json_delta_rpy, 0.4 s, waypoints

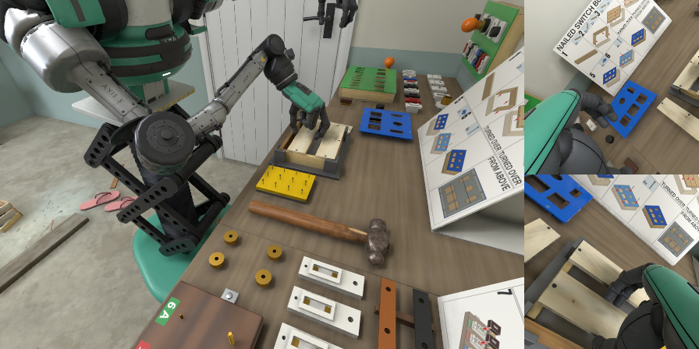R 458 78 854, 1 -1 -100, 100 -3 1, 44, tips 15 16 124, 24 75 125, 6 76 126, -10 42 59, -22 41 53. L 446 347 1078, 0 0 -100, -92 38 0, 58, tips 15 -10 124, 24 -84 126, 7 -83 125, -10 -40 66, -21 -39 59. Base. Camera 578 -522 1185, -31 72 -62, 93 38 -2

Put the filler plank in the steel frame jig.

{"right": {"position": {"x": 0.0, "y": 0.0, "z": 0.2}, "grip": 0.55, "thumb": {"thumb_x": 0.0, "thumb_y": -4.6, "thumb_z": 0.0}, "index": {"index_x": 0.0, "index_y": 5.9, "index_z": 0.0}, "middle": {"middle_x": 0.0, "middle_y": 5.9, "middle_z": 0.0}, "ring": {"ring_x": 0.0, "ring_y": 0.0, "ring_z": 0.9}, "little": {"little_x": 0.1, "little_y": 0.0, "little_z": 1.0}}, "left": {"position": {"x": 0.0, "y": -0.1, "z": 0.1}, "thumb": {"thumb_x": 0.1, "thumb_y": 0.6, "thumb_z": 0.0}, "index": {"index_x": 0.0, "index_y": 0.5, "index_z": 0.0}, "middle": {"middle_x": 0.0, "middle_y": 0.6, "middle_z": 0.0}, "ring": {"ring_x": 0.0, "ring_y": 0.0, "ring_z": 0.1}, "little": {"little_x": 0.2, "little_y": 0.0, "little_z": 0.0}}}
